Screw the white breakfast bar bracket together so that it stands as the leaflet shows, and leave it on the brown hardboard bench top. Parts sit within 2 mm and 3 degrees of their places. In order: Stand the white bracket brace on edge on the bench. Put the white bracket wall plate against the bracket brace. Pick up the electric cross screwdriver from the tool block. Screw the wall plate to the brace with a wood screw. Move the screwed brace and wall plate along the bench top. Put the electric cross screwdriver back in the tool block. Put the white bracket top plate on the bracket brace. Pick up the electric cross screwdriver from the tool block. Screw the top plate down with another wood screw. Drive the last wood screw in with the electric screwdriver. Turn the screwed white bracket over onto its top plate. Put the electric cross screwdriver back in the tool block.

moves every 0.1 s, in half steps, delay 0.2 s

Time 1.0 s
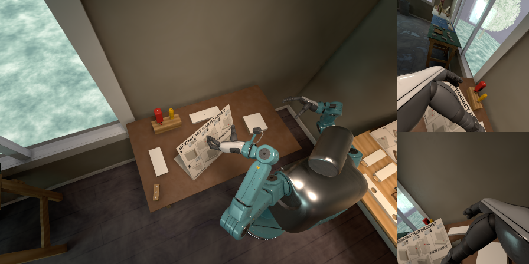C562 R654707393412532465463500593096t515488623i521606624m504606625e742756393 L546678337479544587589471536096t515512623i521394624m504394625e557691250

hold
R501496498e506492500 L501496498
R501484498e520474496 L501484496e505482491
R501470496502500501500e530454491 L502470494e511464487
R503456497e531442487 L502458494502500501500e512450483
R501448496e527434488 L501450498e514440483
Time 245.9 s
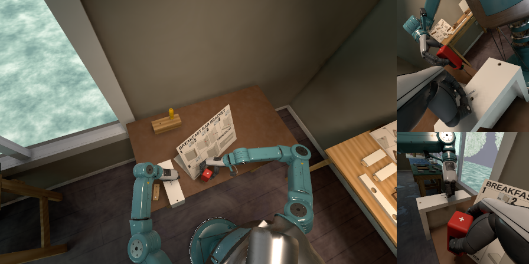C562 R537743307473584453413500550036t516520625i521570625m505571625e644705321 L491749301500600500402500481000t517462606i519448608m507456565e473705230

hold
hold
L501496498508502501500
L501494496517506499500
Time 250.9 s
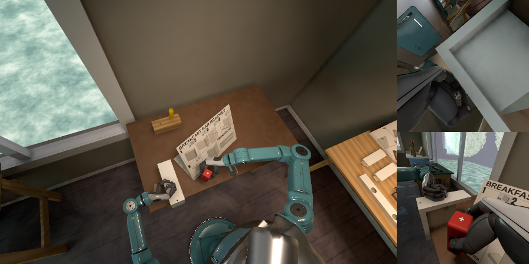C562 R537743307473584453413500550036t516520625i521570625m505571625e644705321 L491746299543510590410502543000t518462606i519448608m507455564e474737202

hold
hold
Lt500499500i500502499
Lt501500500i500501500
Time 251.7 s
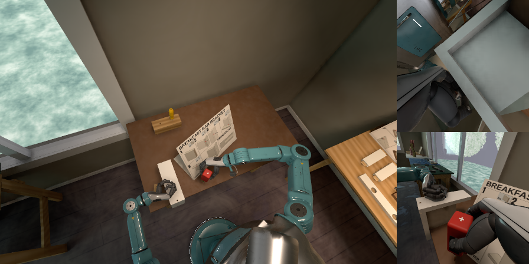C562 R537743307473584453413500550036t516520625i521570625m505571625e644705321 L491747299543510590410502543000t518463606i519448608m507455564e474737203

Lt500508501i499490500m500501505
Lt500505501i499492500m500500506
Lt500502500m500500506
Rt503534489m500489496 Lm500500505
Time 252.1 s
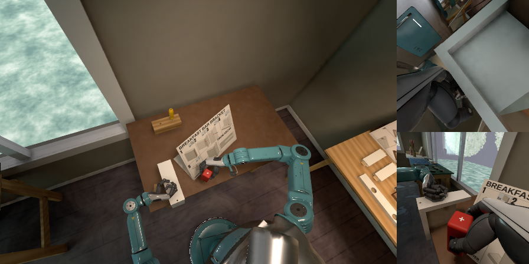C562 R537743307473584453413500550036t516520625i521570625m505571625e644705321 L491747299543510590410502543005t518468606i518441608m507456566e474737203

hold
hold
R500478500t504543483i499473490m500486495 L492492481t499505500i499494500m500500501
R494456500501500498500t505545482i499472489m500485495 L483484461t498511501i498489500
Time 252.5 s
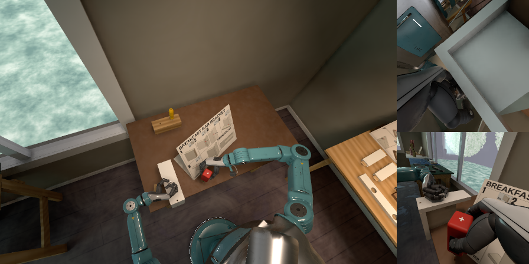C562 R537743307473584453413500550036t516520625i521570625m505571625e644705321 L491746299543510590410502543009t518470606i518437608m507456573e474737203

R474436496503498497500t505545481i498471489 L475476446t498513503i498485502
R452428491505498497500 L475474442t497516510i498483511
R438424491505498497500 L483476436501492498500t499515515i499486517e493510429
R432422491505498497500 L494482427499484497500t501518514i500484513e503520404
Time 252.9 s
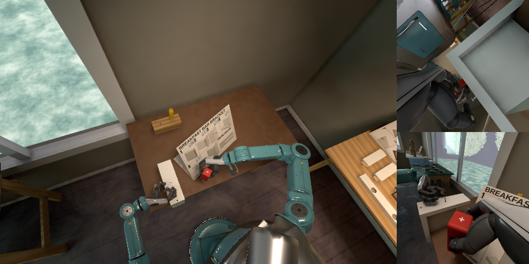C562 R535735306474585454413500550036t516520625i522570625m505571625e641704323 L488743293542510590410502543023t516479608i516426608m507456574e471737196

R430422488506496495500 L510490421499474496500t502520507i500484505
R430424488506496495500 L522500423500466494500t502516502i500486500
R430422490508498496500e408454506 L530510432499464496500t499509500i500492499
R430424490e410448499 L533520441501464498500
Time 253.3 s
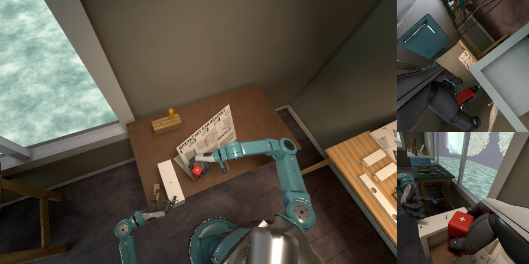C562 R519717304478587457412501547035t516520625i519570625m504571625e617698328 L487740276529510595404504529061t516504624i515401625m507456574e473742169

R428428488 L537536455502462501500
R427434485499504502500 L541550469502462501500
R424444480492512506500 L544560480501462503500
R427458479489516509500 L546566487501464504500
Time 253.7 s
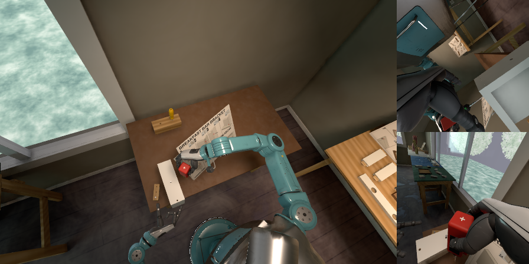C562 R506704303480589459412502547035t516520625i519570625m504571625e603690328 L492744266505510599400505505069t515510624i515396624m507456574e480742152

R448486486491514510500 L545570489500464506500
R473508493494508506500 L543566491500466506500
R492514498 L536552493499472504500
R498504499 L527538496499480502500
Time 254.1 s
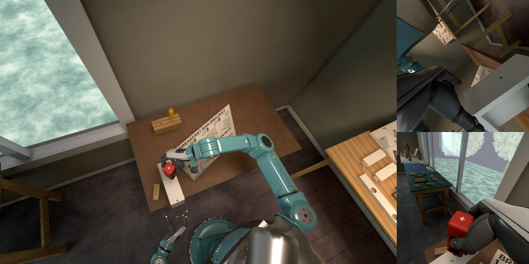C562 R490696299472585455416501555035t516520625i519571625m504571625e589687324 L501759262475509596403501474069t515510624i515396624m507456574e501747139

Rt503544481m500485494 L514522496499490502500
hold
hold
hold
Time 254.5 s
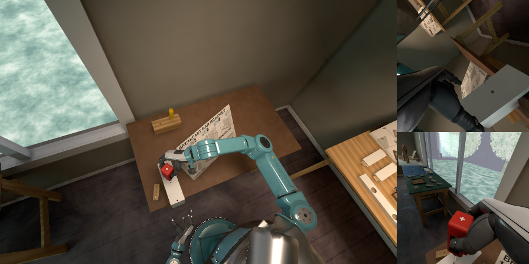C562 R490697299471584455417501555035t516520624i519571625m504571625e589688324 L505766261463508592407500463069t515510624i515396624m507456574e509749138

hold
Lm500500501
Lt500501500i502499500m499499514
Li504499500m498487535
Lt500502499i505499500m498456547
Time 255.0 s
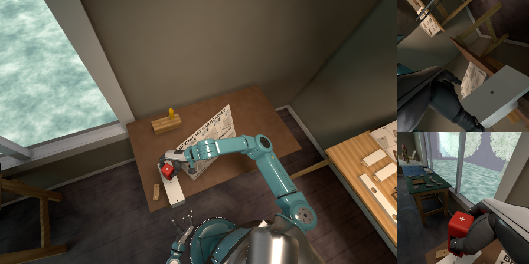C562 R490697299471584455417501555035t515520624i518570625m503571625e589688324 L505766261463508593407499463069t515510624i515396624m507456575e509749138

Li504499500m499446535
Lm500452515
Lt500501500m500475502
Lm500489500
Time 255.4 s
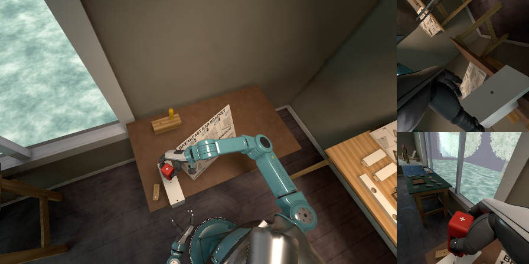C562 R490697299471584455417501555035t515520624i518570625m503571625e589688324 L505766261463508593407499463089t515512623i520395624m504420623e509749138

hold
hold
hold
R501510498499500502500 L494502519t500495501i500507501m500504499
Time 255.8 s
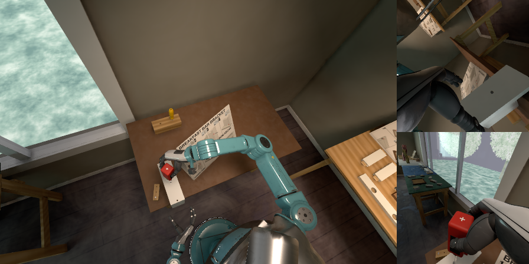C562 R490697299471584455417501555035t515520624i518570625m503571625e589688324 L505766261463508593407499463096t515513623i521394624m504394626e509749138

R503520499499500504500 L486504538
R502516501499500504500 L482504545t500495501m500505500e487520542
L482504543t500494502i500503501m500501501e489518543
Rt503544482 L484502537t500498500i500499500m500502500e486514538
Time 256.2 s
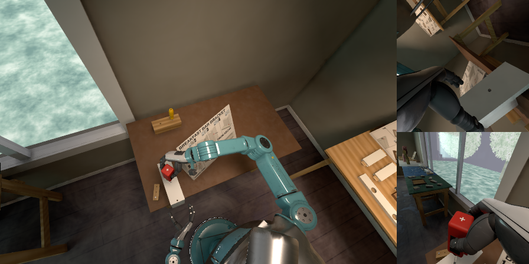C562 R490700299469584454417499555035t515520624i518570625m503571625e590690325 L503767266463508593407499463094t515508624i521401625m504398625e507750142

L488502532i500499500e484510531
L492502518e490506518
Le496502505
hold
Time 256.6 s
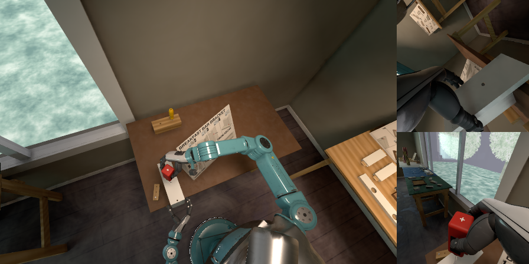C562 R490700298469583454417499555035t514520624i518570625m503571625e591690325 L500767273463508593407499463090t516505624i521401625m504400625e505753150

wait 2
Lt500493500i500505500m500506500
hold
Lt500494500i500505500m500506500
Lt499494500i500505500m500506500
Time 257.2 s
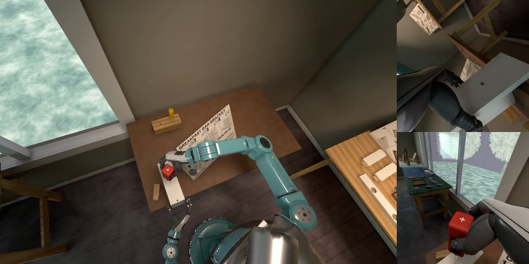C562 R490700298469583454417499555035t513520624i518570625m503571625e591690325 L500767274463508593407500463081t516500624i521405625m504405625e504754150

Lt499493500i500505500m500505500
Li500505500m500501500
Lt500491500i500505500m500503500
Lt502473498i500516500m500509500
Lt503457492i500527498m500516498
Lt504453489i499531497m500517498
Lt504452488i499532496m500519497
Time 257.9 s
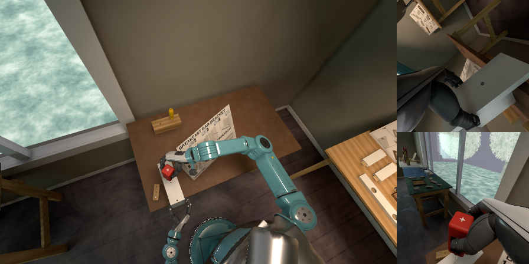C562 R490700298469583454417499555035t513520624i518570625m503571625e591690325 L500767274463508593407499463071t515495624i521409625m504409625e504754150

hold
Li499533496
hold
hold
R503500497
R506502495
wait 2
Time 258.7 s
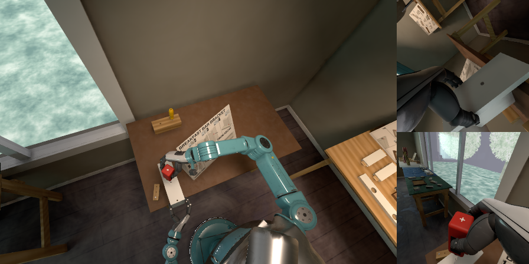C562 R490700298469583454417499555035t513520624i518570625m503571625e591691325 L500767273463508592407499463069t515494624i520410625m504409625e504754150

hold
R500500500
R500504500
R501506498
R501506498
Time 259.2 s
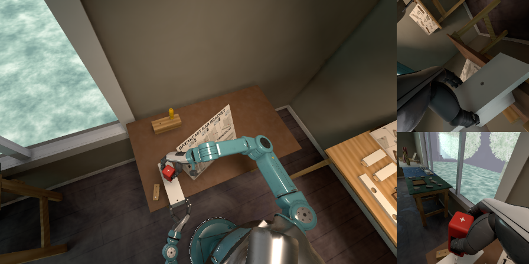C562 R491701298469583454417499555035t513520624i518570625m503571625e591691325 L500767273463508593407499463069t515493624i520410625m504409625e504754150

hold
hold
hold
hold
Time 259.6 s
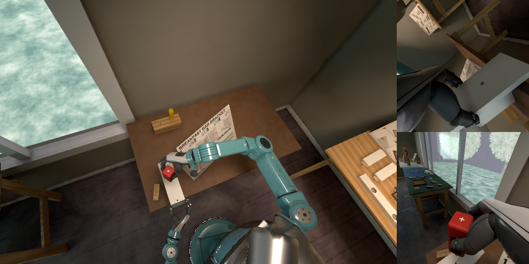C562 R491701298468583454417499555035t513520624i518570625m503571625e591691325 L500767273463508593407499463069t515493624i520409625m504409625e504754150

hold
hold
hold
hold
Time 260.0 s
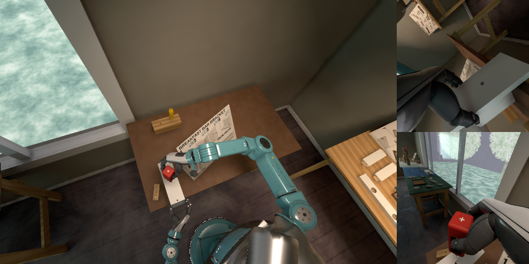C562 R491702298469583454417499555035t513520624i518570625m503571625e591692325 L500767273463508593407499463069t515493624i520409625m504409625e504754150

hold
hold
hold
hold
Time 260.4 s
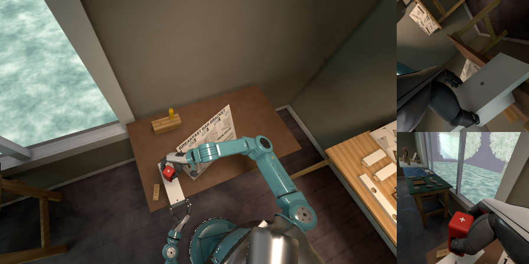C562 R491702298469583454417499555035t513521624i518570625m503571625e591692325 L500767273463508593407499463069t515493624i520410625m504409625e504754150

R500502500
R500506500
R500508500
R500510500t506544482
R499512502
R499512502
hold
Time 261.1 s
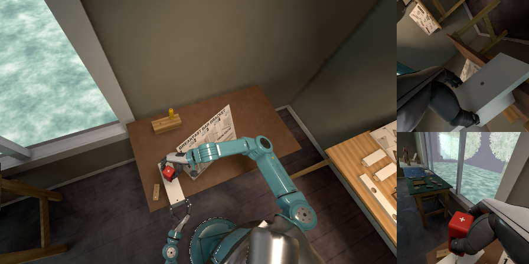C562 R491702298468583454417498555035t513521624i519570625m504571625e591692325 L500767273463508593407499463069t515493624i520410625m504409625e504754150

R500512500
hold
R500514500
R500514500501502498500
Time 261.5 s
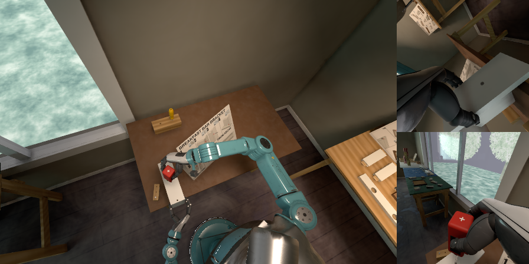C562 R491702298468583454417498555035t514520624i519570625m504571625e592692325 L500767273463508593407499463069t515493624i520410625m504409625e504754150

hold
Lt503453488i500533496
hold
hold
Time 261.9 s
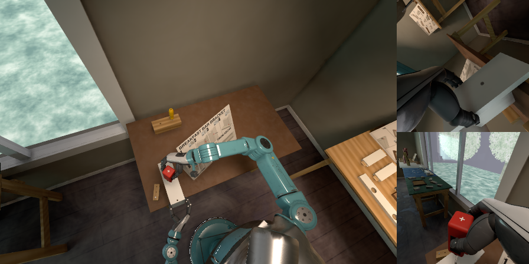C562 R491702298468583455417498555035t515520624i519570625m504571625e592692325 L500767273463508593407499463069t515494624i520410625m504409625e504754150

hold
R500516500
R500518500
R499520502
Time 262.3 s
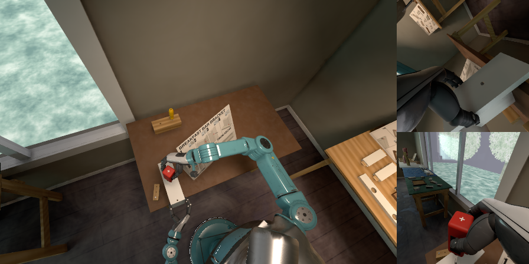C562 R491703298468583455417498555035t515520624i519570625m504571625e592692325 L500767273463508593407499463069t515494625i521410625m504409625e504754150

R497520501
R499522502
hold
hold
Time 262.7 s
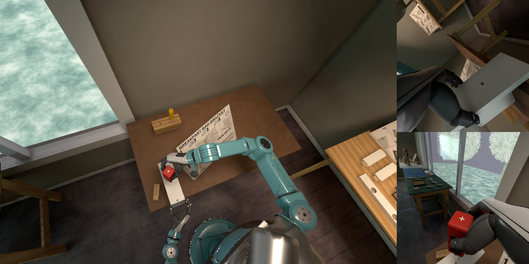C562 R491703298468583455417498555035t515520625i519570625m504571625e592693325 L500767273463508593407499463069t515494625i521410625m504409625e504754150

R498522499
hold
R500522500
R499522502
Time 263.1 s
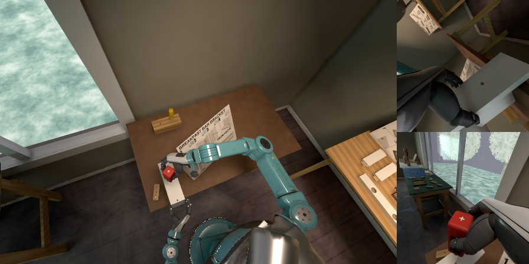C562 R491703298467583455417497555035t515520625i519570625m504571625e592693325 L500767273463508593407499463069t515494625i521410625m504409625e504754150

R499522502
hold
R500522500
R499522502
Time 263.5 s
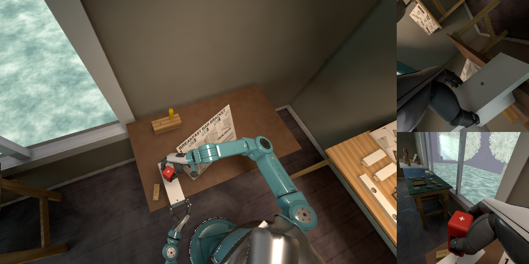C562 R491704298468583455417497555035t515520625i519570625m504571625e592693325 L500767273463508593407499463069t515494625i521410625m504409625e504754150

R499522502
R499524502t503544482m500485495
hold
Rt505544481i501471489m501485495
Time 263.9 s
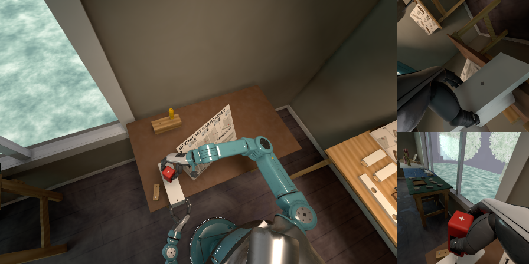C562 R491704298468583455417498555035t515520625i519570625m504571625e592693325 L500767273463508593407499463069t515494625i521410625m504409625e504754150

R499524502
R499524502e504502501
hold
R499524502
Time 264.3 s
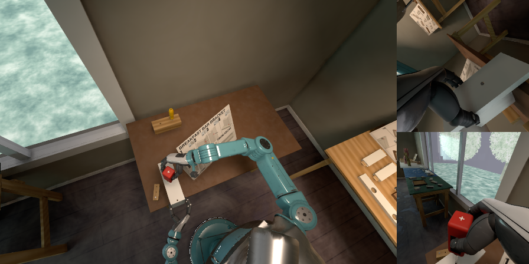C562 R491704298468583454416498555035t515521624i521570625m505571625e592693325 L500767273463508593407499463069t515494625i521410625m504409625e504754150

hold
hold
R499524502
hold
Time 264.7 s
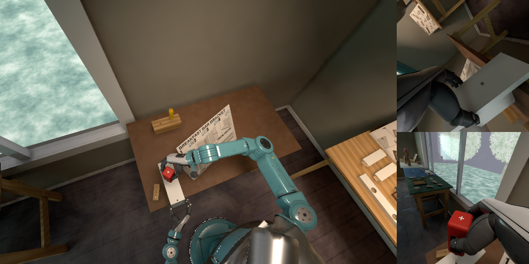C562 R491705298468583454416498555035t515521624i521570625m505571625e592693325 L500767273463508593407499463069t515494625i521410625m504409625e504754150

hold
hold
R499524502
R499526502
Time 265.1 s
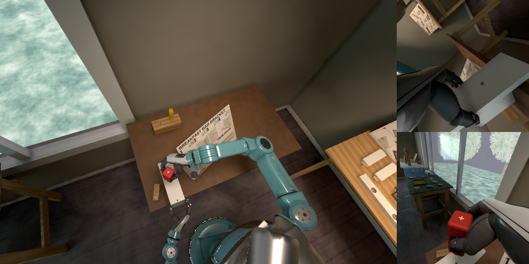C562 R491705298468583454416498555035t515521624i521570625m505571625e592693325 L500767273463508593407499463069t515494625i521410625m504409625e504754150

hold
R499526502
hold
hold
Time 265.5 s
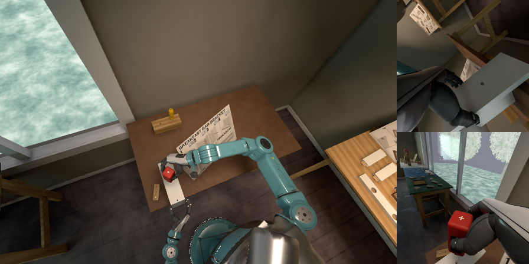C562 R491705297468583454416498555035t515521624i521570625m505572625e592693325 L500767273463508593407499463069t515494625i521410625m504409625e504754150

hold
hold
R499526502
hold
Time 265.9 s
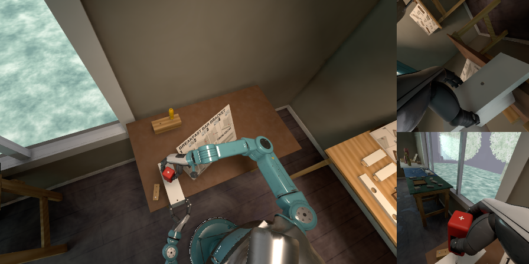C562 R491705297468583454416498555035t515521624i521570625m505572625e592693325 L500767273463508593407499463069t515494625i521410625m504409625e504754150

hold
hold
hold
R499526502
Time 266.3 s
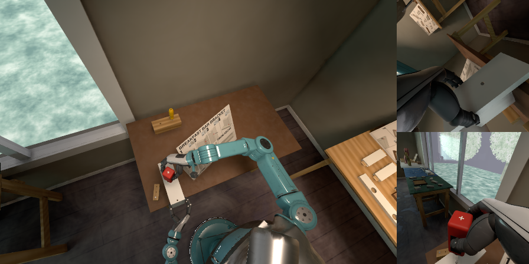C562 R491705297468583454416498555035t515521624i521570625m505572625e592693325 L500767273463508593407499463069t515494625i521410625m505409625e504754150

hold
hold
R499526504
hold
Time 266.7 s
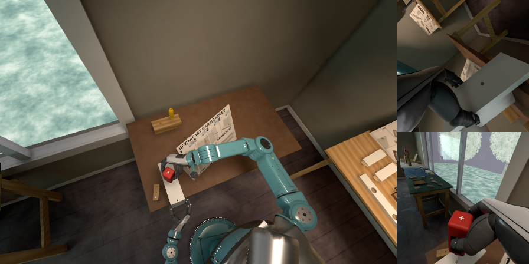C562 R491706297468583454416498555035t514521624i521570625m505572625e592694325 L500767273463508593407499463069t515494625i521410625m505409625e504754150

hold
R499526502
hold
hold
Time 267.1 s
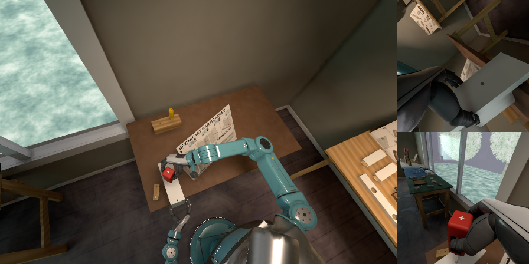C562 R491706297468583454416498555035t514521624i521570625m505572625e593694325 L500767273463508593407499463069t515494625i521410625m505409625e504754150

hold
hold
hold
hold
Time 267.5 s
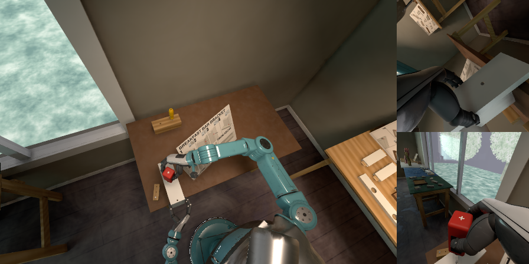C562 R491706297468583454416498555035t514521624i521570625m505572625e593694325 L500767273463508593407499463069t515494625i521410625m505409625e504754150

hold
hold
hold
hold
